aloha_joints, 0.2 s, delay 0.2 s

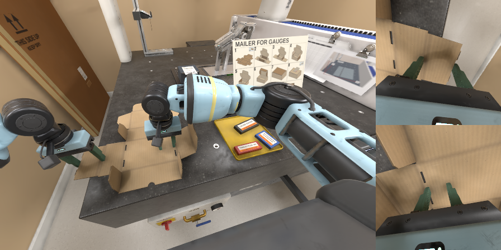R joints 116 14 -88 92 86 -91 78, 499 -11 2, 0 0 -100, 1 100 0, 40. L joints 112 53 -82 106 89 -88 52, 502 258 1, 0 -9 -100, 1 100 -9, 71. Torso joints 359. Base. Head -14 46. Camera 208 -19 398, 68 -17 -72, -25 -97 0
[1.955, 0.932, -1.437, 1.858, 1.547, -1.540, 0.903, 0.65, 2.031, 0.248, -1.532, 1.597, 1.501, -1.594, 1.358, 0.36, 0.359, 0.000, 0.000, 0.000, -0.251, 0.799]

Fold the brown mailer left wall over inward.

[1.971, 0.916, -1.420, 1.859, 1.572, -1.553, 0.917, 0.63, 2.021, 0.249, -1.538, 1.595, 1.494, -1.581, 1.355, 0.36, 0.359, 0.000, 0.000, 0.000, -0.254, 0.797]
